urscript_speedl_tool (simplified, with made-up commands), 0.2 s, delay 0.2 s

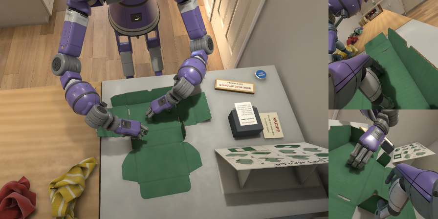R -129 966 365, 12 98 -13, 99 -12 4, 30, tips 16 15 107, 16 78 108, 6 44 74, -10 40 66. L -32 1014 504, -1 100 -1, 96 1 27, 75, tips 16 0 124, 21 -91 125, 5 -90 124, -12 -92 122. Base. Camera 1030, -1 89 46, 100 1 0

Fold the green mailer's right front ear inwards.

right: speedl(in_tool([0.098, -0.060, -0.074, 0.00, 0.00, 0.00]), a=5)
right: rq_move(174)
right: set_thumb([0.000, 0.000, 0.000])
right: set_index([0.000, 0.000, 0.000])
right: set_middle([0.000, 0.000, 0.000])
right: set_ring([0.000, 0.000, 0.000])
left: speedl(in_tool([0.000, 0.000, 0.000, 0.00, 0.00, 0.00]), a=5)
left: rq_move(61)
left: set_thumb([0.000, 0.000, 0.000])
left: set_index([0.000, 0.000, 0.000])
left: set_middle([0.000, 0.000, 0.000])
left: set_ring([0.000, 0.000, 0.000])
set_base([0.000, 0.000, 0.00])
